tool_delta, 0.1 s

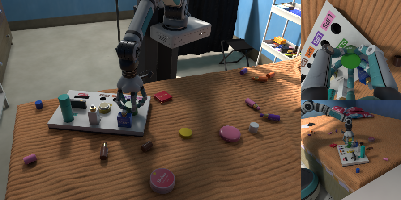R -78 678 891, 0 100 1, -34 1 -94, 44, tips 0 -31 145, 29 -10 145, 18 25 145, -18 24 145, -29 -9 145. Base. Camera 1398, 0 59 81, 100 -1 0

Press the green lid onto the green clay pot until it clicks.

R500500505500500500485t500526486i466513478m479471478r521472478l535512477 B500500500
